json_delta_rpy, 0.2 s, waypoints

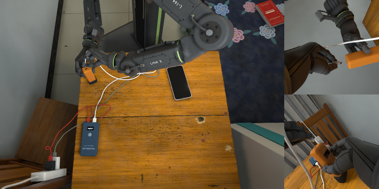R 356 260 730, 12 97 -20, 99 -12 3, 30, tips 13 17 105, 20 60 105, 5 60 106, -8 36 47, -18 35 43. L 352 267 815, 90 -17 -41, 10 98 -19, 0, tips 15 -37 103, 20 -49 106, 5 -38 101, -8 -36 47, -18 -35 43. Base. Camera 364 714 1551, -17 -29 -94, -85 53 0

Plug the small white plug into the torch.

{"right": {"position": {"x": 0.0, "y": 0.1, "z": 0.0}, "grip": 0.19, "thumb": {"thumb_x": 0.0, "thumb_y": 6.4, "thumb_z": -1.1}, "index": {"index_x": -0.7, "index_y": -3.6, "index_z": -0.8}, "middle": {"middle_x": -0.3, "middle_y": -3.6, "middle_z": -1.0}, "ring": {"ring_x": 0.0, "ring_y": -0.5, "ring_z": 1.5}, "little": {"little_x": 0.5, "little_y": 0.0, "little_z": 1.6}}, "left": {"position": {"x": 1.7, "y": 0.9, "z": -1.2}, "rotation": {"roll": 0.9, "pitch": 9.0, "yaw": 2.1}, "thumb": {"thumb_x": 1.7, "thumb_y": -21.7, "thumb_z": -11.4}, "index": {"index_x": -3.1, "index_y": 17.2, "index_z": -7.1}, "middle": {"middle_x": -0.9, "middle_y": 4.3, "middle_z": -2.3}, "ring": {"ring_x": -0.1, "ring_y": -0.2, "ring_z": -0.2}, "little": {"little_x": 0.7, "little_y": 0.1, "little_z": 0.6}}}
